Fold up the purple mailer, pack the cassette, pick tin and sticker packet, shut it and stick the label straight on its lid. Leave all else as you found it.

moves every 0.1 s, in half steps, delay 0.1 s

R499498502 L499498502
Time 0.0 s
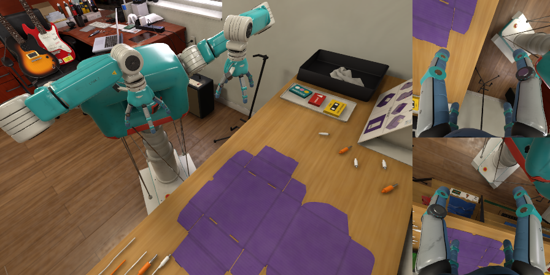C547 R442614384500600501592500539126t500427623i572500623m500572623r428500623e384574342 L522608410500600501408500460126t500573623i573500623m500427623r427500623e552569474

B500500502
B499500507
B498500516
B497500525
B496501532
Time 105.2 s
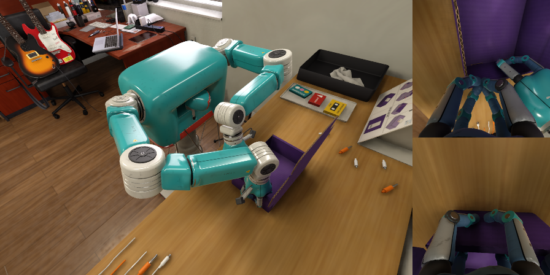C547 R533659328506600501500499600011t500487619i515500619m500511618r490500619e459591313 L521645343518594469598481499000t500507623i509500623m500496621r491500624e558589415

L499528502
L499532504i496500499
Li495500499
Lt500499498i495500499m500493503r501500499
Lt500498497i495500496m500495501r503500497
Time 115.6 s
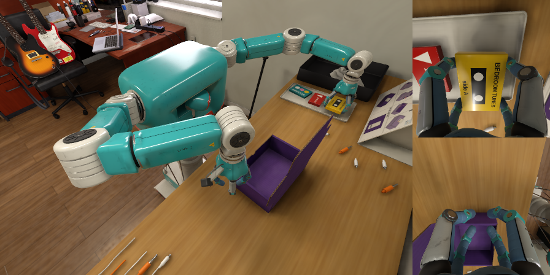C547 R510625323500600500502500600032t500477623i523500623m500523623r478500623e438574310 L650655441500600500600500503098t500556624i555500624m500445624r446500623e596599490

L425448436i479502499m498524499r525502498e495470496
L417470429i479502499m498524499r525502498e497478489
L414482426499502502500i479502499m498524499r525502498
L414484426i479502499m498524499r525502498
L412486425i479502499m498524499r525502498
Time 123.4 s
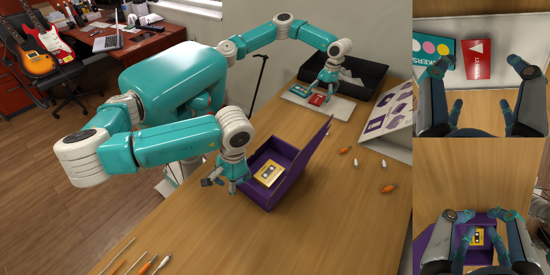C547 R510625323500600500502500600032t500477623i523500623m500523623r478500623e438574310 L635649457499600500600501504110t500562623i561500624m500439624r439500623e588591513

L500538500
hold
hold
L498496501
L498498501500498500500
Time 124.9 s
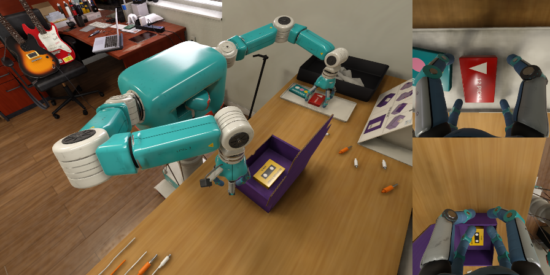C547 R510625323500600500502500600032t500477623i523500623m500523623r478500623e438574310 L636660460500600503600500507109t500562623i564500622m500439624r439500623e589594512

Lt500488500i485500501r512500500
Li483500502m500512500r512500500
Lt500496500i483500502m500513500r512500500
Lt500497500i482500502m500512500r511500500
Lt500496500m500499500r499500500
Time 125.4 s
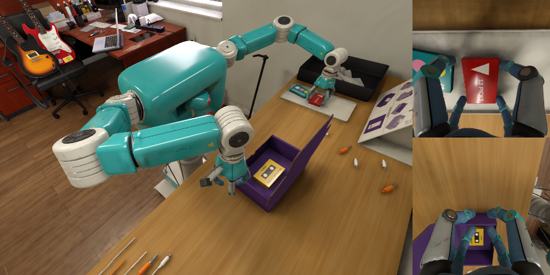C547 R510625323500600500502500600032t500477623i523500623m500523623r478500623e438574310 L636661461500600503600500507083t500549623i561500621m500452623r452500623e589594513

Lt500494500
Lt500505500
hold
hold
Lt500494500i486500503m500509500r508500500
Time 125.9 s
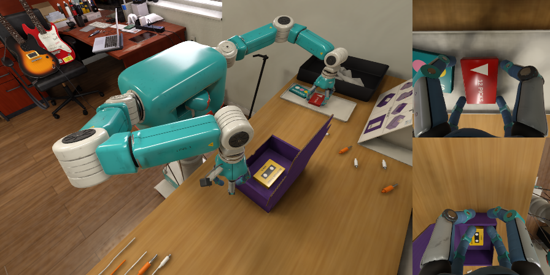C547 R510625323500600500502500600032t500477623i523500623m500523623r478500623e438574310 L636661461500600503600500507088t500551623i560500621m500450623r451500623e589594513

Lt500486499i477500502m500518499r518500498
Lt500481498i469500500m500525496r525500496
Lm500524496
hold
hold
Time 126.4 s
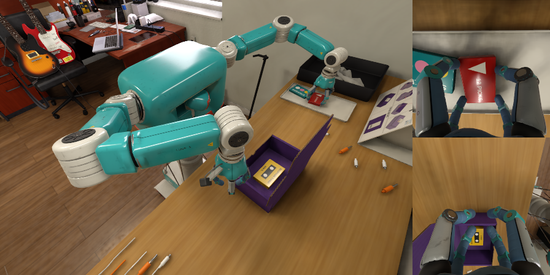C547 R509625323500600500502500600032t500477623i523500623m500523623r478500623e438574310 L636660461500600503600500508073t500538622i553500621m500452623r456500623e589594513

hold
hold
hold
hold
hold
hold
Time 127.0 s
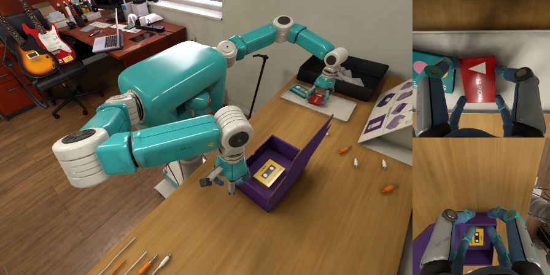C547 R510625323500600500502500600032t500477623i523500623m500523623r478500623e438574310 L636660461500600503600500508073t500538622i553500621m500452623r456500623e589594513

hold
L499514498
L499508498
L499496498
L499472498
L496448493
L474430469
L451430441t500505502i504500502m500508500r504500500
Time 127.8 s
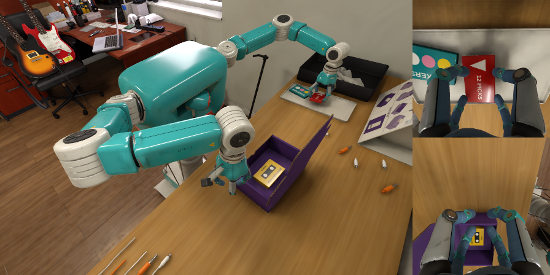C547 R510625323500600500502500600032t500477623i523500623m500523623r478500623e438574310 L635653459500600501600500507066t500533621i533500621m500454623r458500623e588593514

L436450422498502499500t500506502m500510500r505500500e508482473
L444474431m500512499
L471490466i503500500m500514499r507500500
Lm500515499r508500500
L499498502m500516498r510500499
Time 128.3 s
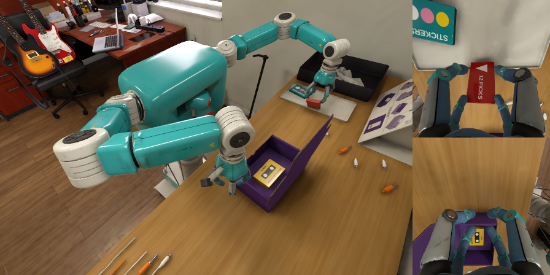C547 R510625323500600500502500600032t500477623i523500623m500523623r478500623e438574310 L624645445500600500600500506071t500538623i538500623m500454624r456500624e590589509

Lm500516498r511500499
Lm500517497r513500498
Lm500518497r514500498
L496500501m500520496r515500498
L492504493m500521496r516500498
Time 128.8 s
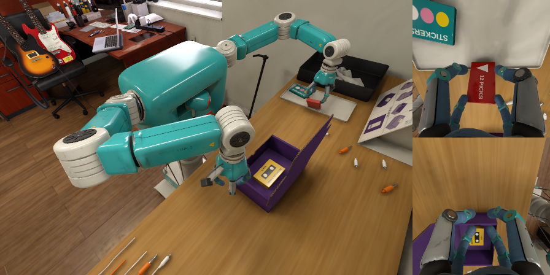C547 R510625323500600500502500600032t500477623i523500623m500523623r478500623e438574310 L624645445500600500600500506070t500538623i538500623m500455624r456500624e590589509

L487508488m500522495r517500497
L485512487m500523495r518500497
L485514489m500524494r519500496
L488516490m500525494r520500496
L494518494m500526493r521500496
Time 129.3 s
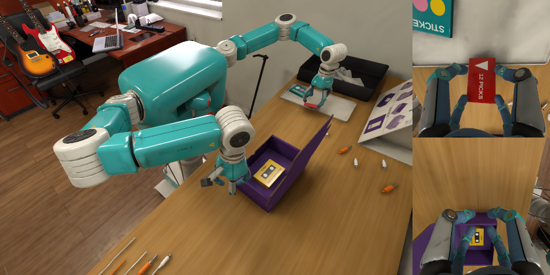C547 R510625323500600500502500600032t500477623i523500623m500523623r478500623e438574310 L621648442500600500600500506070t500538623i538500623m500455624r456500623e590590508

L504520501m500527493r521500496
L514518510m500528492r522500496
L521518519m500529492r523500496
L528516525m500530491r524500495
L535514529m500531490r525500495
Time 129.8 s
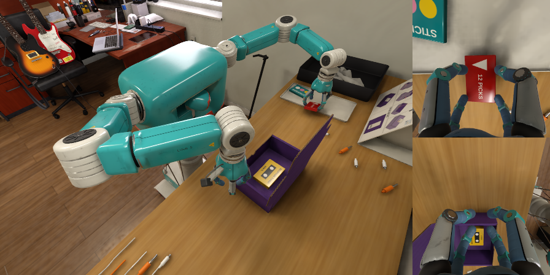C547 R510625323500600500502500600032t500477623i523500623m500523623r478500623e438574310 L624654443500600500600500506070t500538623i538500623m500455624r456500623e591592508

L539512531m500532490r526500495
L539512531m500533489r527500494
L536512528m500534489
L530508524m500535488r528500493
L522506517m500536488r529500493
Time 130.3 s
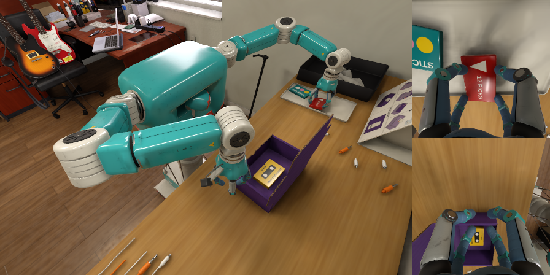C547 R510625323500600500502500600032t500477623i523500623m500523623r478500623e438574310 L634657451500600500600500507070t500538623i538500623m500455624r456500623e591594509

L513506512r530500493
L506504508m500537487r530500492
Lm500538487r531500492
L501500502m500539487
Lm500540486r532500491
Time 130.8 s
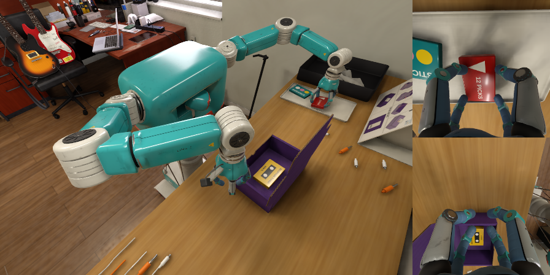C547 R510625323500600500502500600032t500477623i523500623m500523623r478500623e438574310 L637658453500600500600500507071t500539623i539500623m500455624r457500623e591595509

Lr533500491
Lt500508500i509500501m500534490r526500494
Lt500519499i520500500m500527494r517500498
L498498499t500525499i529500499m500520498r509500501
L498496499t500515499i529500497m500517498r506500501
L500492500i512500499m500514500r503500502
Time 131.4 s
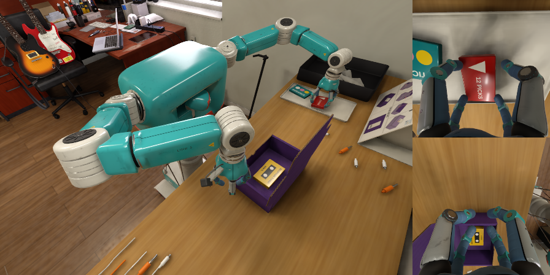C547 R510625323500600500502500600032t500477623i523500623m500523623r478500623e438574310 L637659453500600500600500507087t500556623i554500624m500455624r456500624e591595509

L499488502t500499500i499500500m500509500r502500501
L498490501i493500501m500505500r501500501
Lm500501500r499500500
Lm500497500r498500500
Lm500493500r496500499
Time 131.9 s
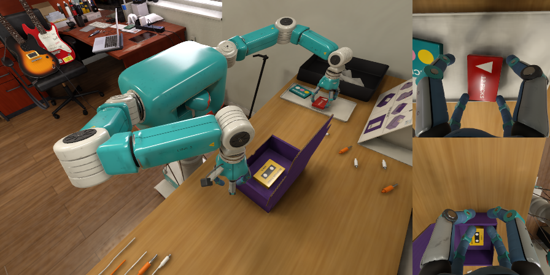C547 R510625323500600500502500600032t500477623i523500623m500523623r478500623e438574310 L637657453500600500600500507089t500561623i562500623m500458625r450500625e591595509

L499496502m500484499r491500498
Lm500484498r491500498
Lm500487498r493500498
hold
hold
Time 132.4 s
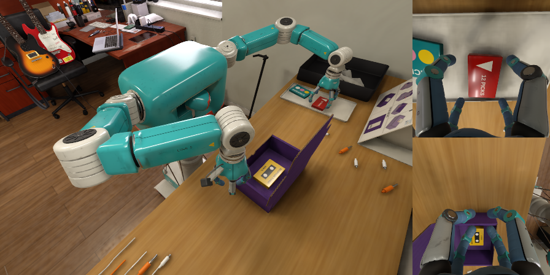C547 R510625323500600500502500600032t500477623i523500623m500523623r478500623e438574310 L637657453500600500600500506104t500561623i561500623m500443624r442500624e591595509

L503506497500506500500r499500500
L507516496500512500500
L507524498502510501500
L502522499
L498514499
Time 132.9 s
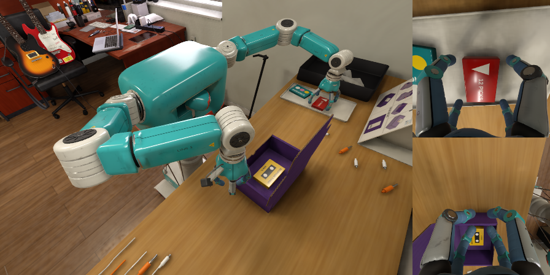C547 R510625323500600500502500600032t500477623i523500623m500523623r478500623e438574310 L638661453499600500600501501108t500561623i561500623m500440623r440500623e591596507

hold
hold
hold
Lt500495500i495500500m500505500r505500500
Lt500487500i487500500m500513500r512500500
Li487500500r512500500
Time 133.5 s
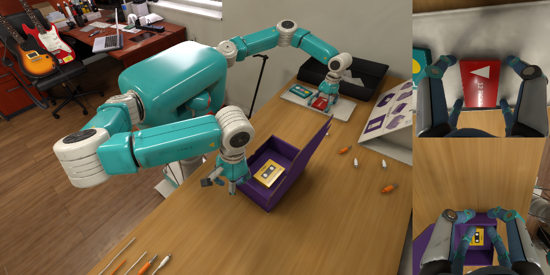C547 R510625323500600500502500600032t500477623i523500623m500523623r478500623e438574310 L638663452500600500600500500103t500558623i559500623m500441623r441500623e592597507

Li487500500m500513500r513500500
Lt500496500i487500500m500513500r512500500
Lt500506500i496500500m500503500r503500500
Lt500499501i489500500m500511500r511500500
Lt500491500i481500498m500519498r520500498
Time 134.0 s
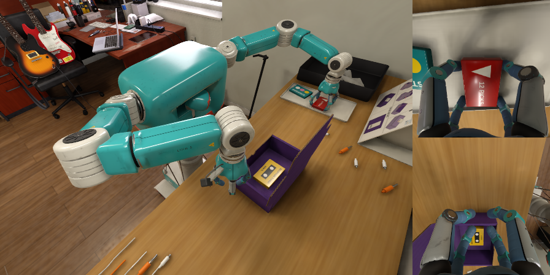C547 R510625323500600500502500600032t500477623i523500623m500523623r478500623e438574310 L638663452500600500600500500085t500551623i547500623m500453623r451500623e592597507

Lt500488500i477500496m500523496r524500496
Li479500496r524500496
Lm500522496
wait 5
L499498502
L499490502
L499478502
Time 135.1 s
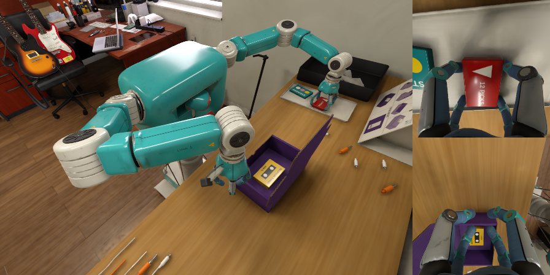C547 R510625323500600500502500600032t500477623i523500623m500523623r478500623e438574310 L638662452500600500600500500082t500550624i544500623m500455623r452500623e592597507

L500458500
L495440494
L472426468
L445426439m499521496
L428446420m499521496e505476470
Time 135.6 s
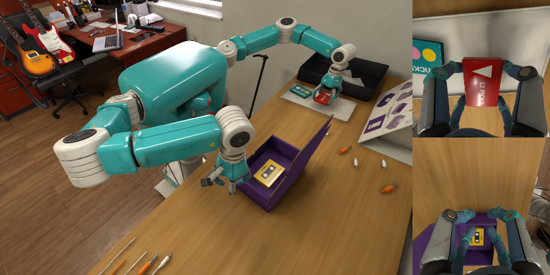C547 R510625323500600500502500600032t500477623i523500623m500523623r478500623e438574310 L636651450500600500600500500082t500550624i544500623m500455623r452500623e591593507

L420472411m498521496e510488459
L417486408i481500497m498521497e513498452
L415488407m498521497e512502445
L415486407498500501500m498521496e511498436
L415484407m498521496
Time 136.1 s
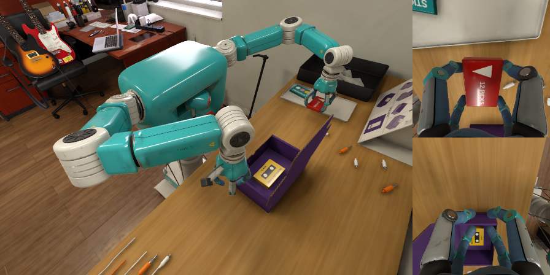C547 R510625323500600500502500600032t500477623i523500623m500523623r478500623e438574310 L615643426500600501600500500082t500550624i544500623m500455623r452500623e594591495

L417486408m498521496
L417488408m498521496
L417490408m498521496
L415494407m498521496
L415496407m498521496
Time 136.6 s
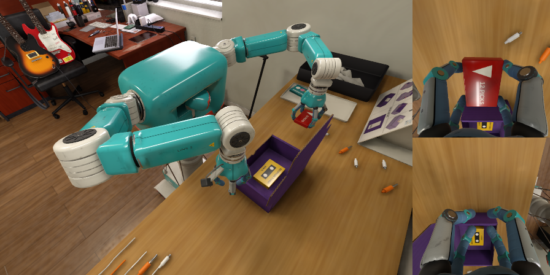C547 R510625323500600500502500600032t500477623i523500623m500523623r478500623e438574310 L593640400500600500600500500082t500550624i544500623m500455623r452500623e595590473

L417498408499500502500m497521496
L418496406m497521496
L416496405m497521496
L415496407m497521496
L417498408m497521496
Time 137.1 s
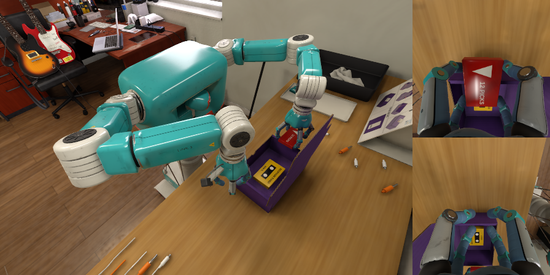C547 R510625323500600500502500600032t500477623i523500623m500523623r478500623e438574310 L571640375500600501600500500082t500550624i544500623m500455623r452500623e587591445

L417498408m497521496
L422498414m497521496
L451498448m497521496
L482496484m497521496
L499496502498502501500m497521496
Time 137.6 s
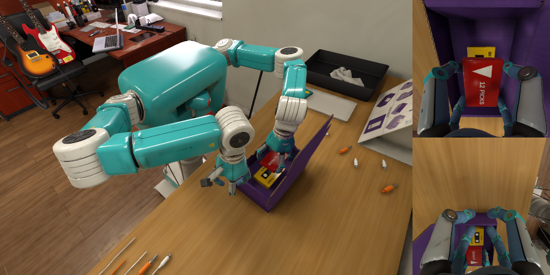C547 R510625322500600500502500600032t500477623i523500623m500523623r478500623e438574310 L551640352500600501600500500082t500550624i544500623m500455623r452500623e569591423

L499496502m496521496
L500496500500500500500m496521496
Lm496521496
Lm496521496
L499502502m496521496
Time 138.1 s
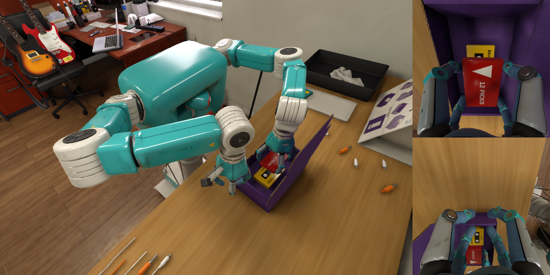C547 R510625323500600500502500600032t500477623i523500623m500523623r478500623e438574310 L551640352500600500600500500082t500550624i544500623m500455623r452500623e569591423

L498522501m496521496
L497544503m496521497
L497556503m496521497
L497556503500502500500m496521496
L498546501m496521496
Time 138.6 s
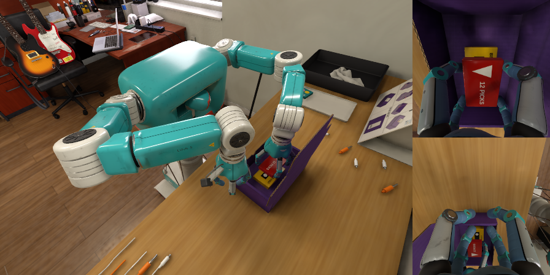C547 R510625323500600500502500600032t500477623i523500623m500523623r478500623e438574310 L551649353500600500600500500082t500550624i544500623m500455623r452500623e570596423

L498536501m496521496
L499524502m496521496
L499514502m496521496
Lm496521496
L498500501i482500497m496521496
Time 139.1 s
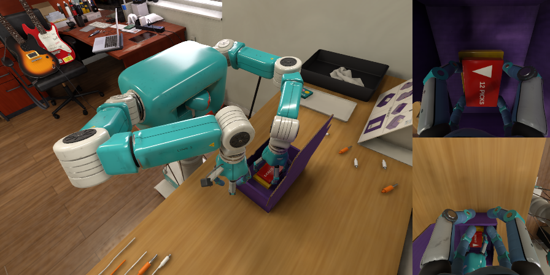C547 R510625323500600500502500600032t500477623i523500623m500523623r478500623e438574310 L551658353500600500600500499082t500550624i544500623m500455623r452500623e571601423

Lm495521496
Lm495521496
Lt500492500i486500498m497516498r518500498
Lt500497500i495500500m499506500r506500500
L499498502t500501500i501500500m500499500r499500500
Lt500502500i502500500m500498500r498500500
Lt500503500i503500500m500497500r497500500
Lt500504500i504500500m500496500r496500500
Lt500512500i518500500m500485500r488500500
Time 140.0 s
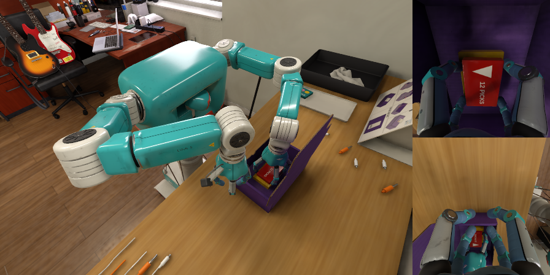C547 R510625323500600500502500600032t500477623i523500623m500523623r478500623e438574310 L551658353500600500600500499088t500553623i546500623m500452623r449500623e571601423

Lt500517499i529500498m500478499r481500499
Li530500497m500483500r485500500
Lt500506499i514500498
Lt500501500i500500501m500498500
Li494500502
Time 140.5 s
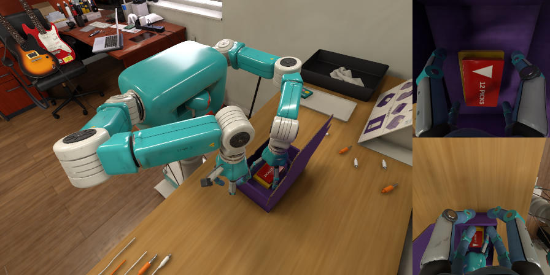C547 R510625323500600500502500600032t500477623i523500623m500523623r478500623e438574310 L551659353500600500600500499125t500570623i575500621m500431623r431500623e571601423

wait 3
Li499500500
L498496501
L498494501
L498490499
L500474500
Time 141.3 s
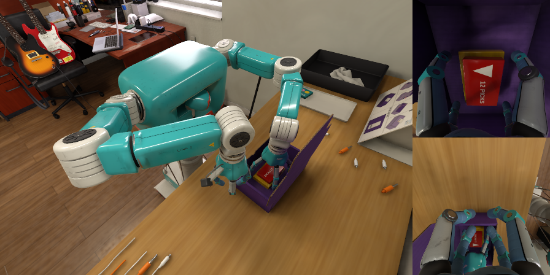C547 R510625323500600500502500600032t500477623i523500623m500523623r478500623e438574310 L551658353500600500600500499125t500569623i569500623m500431623r431500623e571601423

L501452502
L505422510
L512406522
L532432560500502500500
L551472599500504500500
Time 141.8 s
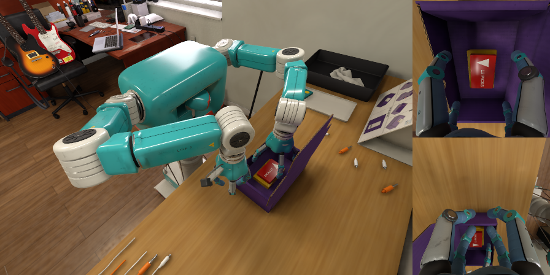C547 R510625323500600500502500600032t500477623i523500623m500523623r478500623e438574310 L553641356500600500600500499125t500569623i569500623m500431623r431500623e572593425

L565496618
L564498620500504500500
L562496619e554490619
L564496620501504498500
L565498618502504499500
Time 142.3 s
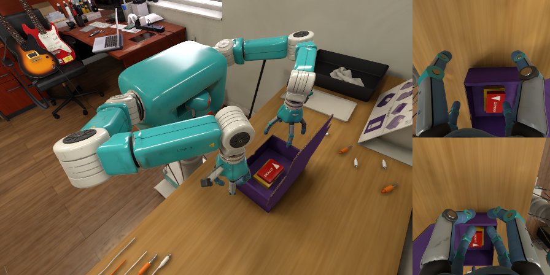C547 R510625323500600500502500600032t500477623i523500623m500523623r478500623e438574310 L570640387500600499600500496125t500569623i569500623m500431623r431500623e590590454

L565498618
L565500618500504500500
L565502618500504500500
L563506615502504499500
L563510615
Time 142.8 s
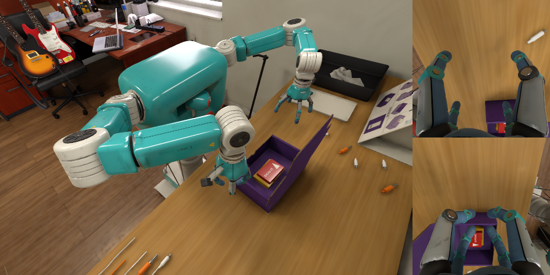C547 R510625323500600500502500600032t500477623i523500623m500523623r478500623e438574310 L588641419500600500600500492125t500569623i569500623m500431623r431500623e595589488

L563514615501504498500
L563514617
L563512615500504500500
L564512613502504501500
L563514615502504499500
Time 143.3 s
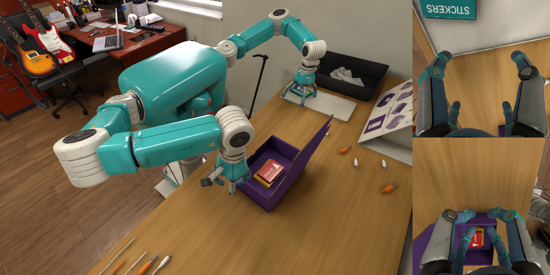C547 R510625323500600500502500600032t500477623i523500623m500523623r478500623e438574310 L605646450499600499599500489125t500569623i569500623m500431623r431500623e585587518

L565514616
L565512616501504498500
L559516608
L535536569
L511552524500502500500
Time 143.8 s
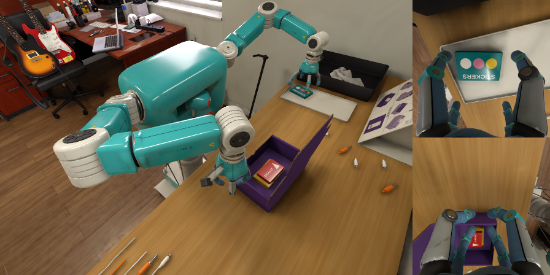C547 R510625323500600500502500600032t500477623i523500623m500523623r478500623e438574310 L621651480500600500599500487125t500569623i569500623m500431623r431500623e573583532

L499538502
hold
hold
hold
L504506495t500496500i497500500m500503500r504500500
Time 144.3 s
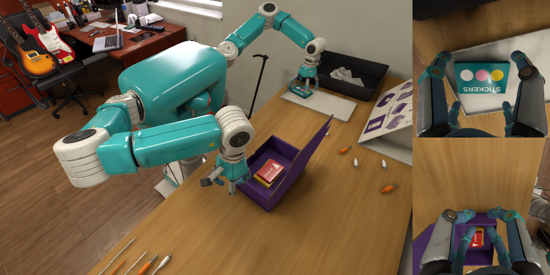C547 R510625323500600500502500600032t500477623i523500623m500523623r478500623e438574310 L622657481500600500599500486125t500569623i569500623m500431623r431500623e574584532

L505514491t500496502i494500502m500506502r506500502
L495512490t500497500i497500500m500502500r502500500
L486504490t500496501i493500501m500506501r506500501
L491500495t500490501i485500502m500515502r515500502
L501502502t500499500i497500500m500502500r502500500
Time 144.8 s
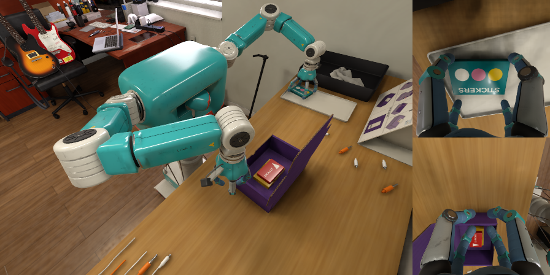C547 R510625323500600500502500600032t500477623i523500623m500523623r478500623e438574310 L621660478500600500599500486114t500564624i563500624m500437624r437500624e575585531

L503506503t500496501i493500501m500507501r507500501
L501508502t500497500i495500500r504500500
L499506502t500505499i508500498m500492498r492500498
Li511500498m500489497
Lt500507498i512500497m500488496r489500497
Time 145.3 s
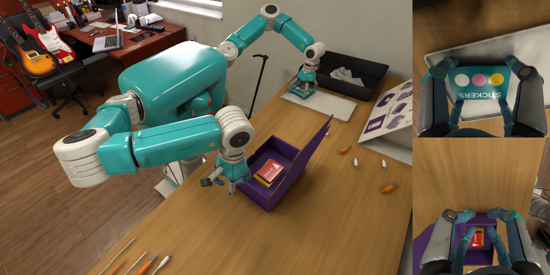C547 R510625323500600500502500600032t500477623i523500623m500523623r478500623e438574310 L621662479500600500599500486109t500562624i559500624m500439625r441500625e575586531

Lt500502499i505500499m500496499r495500499
Li501500500m500501500r499500500
Li499500501
Lr501500500
Li499500500
L499498502i499500500
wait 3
Lt500492500i492500500m500509500r509500500
Lt500488500i488500500m500513500r512500500
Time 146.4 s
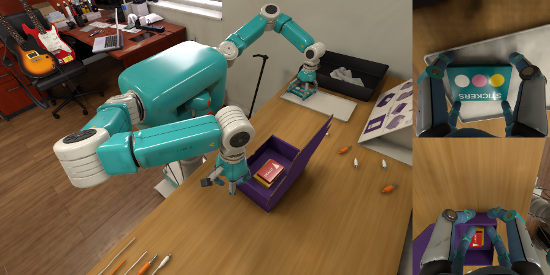C547 R510625323500600500502500600032t500477623i523500623m500523623r478500623e438574310 L621662479500600500599500486118t500566623i566500623m500434623r434500623e575586531

Lt500489500i489500500m500513500r512500500
Lt500493500i489500500m500512500r512500500
Lt500504501i497500501m500504501r504500501
Lt500499501i490500501m500510501r510500501
Lt500493502i484500501m500516501r516500501
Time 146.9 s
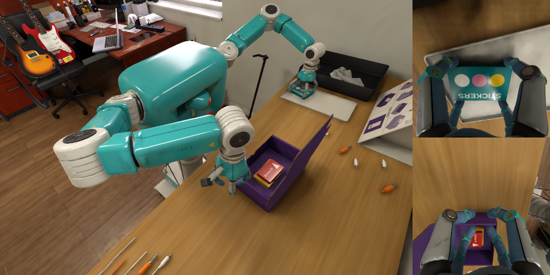C547 R510625323500600500502500600032t500477623i523500623m500523623r478500623e438574310 L621662479500600500599500486100t500557623i557500623m500444623r444500623e575586531

Lt500490501r514500500
Li483500500
L500498500i484501500r513501500
Li484501500r513501500
Li484501500r513501500
L500494500i484501500m501515500r513501500
L499484502i484501500m501515500r513501500
L499468502i484502500m501515500r513502500
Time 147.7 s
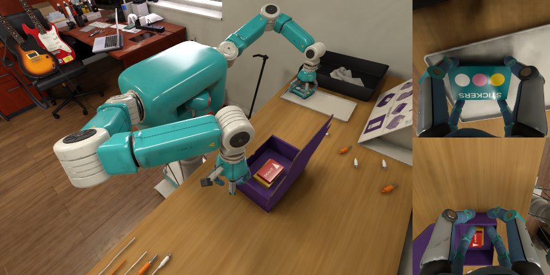C547 R510625323500600500502500600032t500477623i523500623m500523623r478500623e438574310 L622662479500600500599500486098t500557624i556500624m500446623r446500624e575586530

L498450501i484502500m501515500r513502500
L487436481i484502500m501515500r513502500
L469428445500498500500i484502500m501515500r513502500
L453442415t500492500i484502500m501515500r513502500
L442464401500496500500i484502500m502515500r513502500
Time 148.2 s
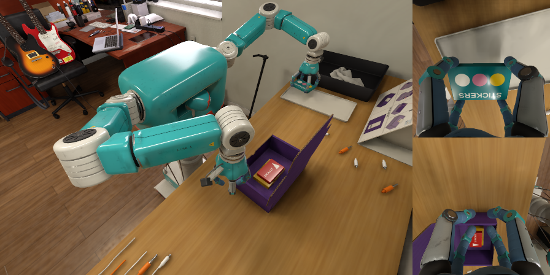C547 R510625323500600500502500600032t500477623i523500623m500523623r478500623e438574310 L617647471500600500599500486098t500557624i556500624m500446623r446500624e575584531

L440482396i484503500m502515500r513503500
L438486393500496500500i484503500m502515500r513503500
L438488393i484503500m502515500r513503500e547514428
L438488395498496501500i484503500m502515500r513503500e543512419
L436488393498496501500i483503500m502515500r513503500
